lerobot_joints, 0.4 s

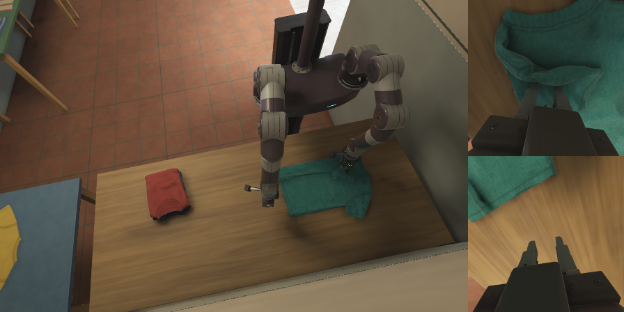R joints 14 48 34 82 1 16 -91, 436 -281 926, 0 0 -100, 97 -24 0, 36. L joints -5 59 44 91 0 -14 74, 311 167 827, 0 0 -100, 93 -36 0, 32. Torso joints 888. Base. Camera 737 -412 2073, -44 2 -90, 20 98 -7
{"right_j1.pos": 13.8, "right_j2.pos": 48.3, "right_j3.pos": 34.4, "right_j4.pos": 81.7, "right_j5.pos": 0.6, "right_j6.pos": 15.6, "right_j7.pos": -90.5, "right_grip.pos": 38, "left_j1.pos": -5.1, "left_j2.pos": 59.0, "left_j3.pos": 44.5, "left_j4.pos": 90.8, "left_j5.pos": 0.3, "left_j6.pos": -14.4, "left_j7.pos": 73.6, "left_grip.pos": 34, "t1.pos": 887.7, "forward.pos": 0.0, "left.pos": 0.0, "turn_left.pos": 0.0}

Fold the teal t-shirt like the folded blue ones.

{"right_j1.pos": 12.0, "right_j2.pos": 49.4, "right_j3.pos": 34.2, "right_j4.pos": 80.8, "right_j5.pos": 0.3, "right_j6.pos": 15.9, "right_j7.pos": -89.2, "right_grip.pos": 38, "left_j1.pos": 0.8, "left_j2.pos": 59.4, "left_j3.pos": 43.6, "left_j4.pos": 89.8, "left_j5.pos": 0.3, "left_j6.pos": -13.0, "left_j7.pos": 67.8, "left_grip.pos": 34, "t1.pos": 887.8, "forward.pos": 0.0, "left.pos": -0.1, "turn_left.pos": 0.0}
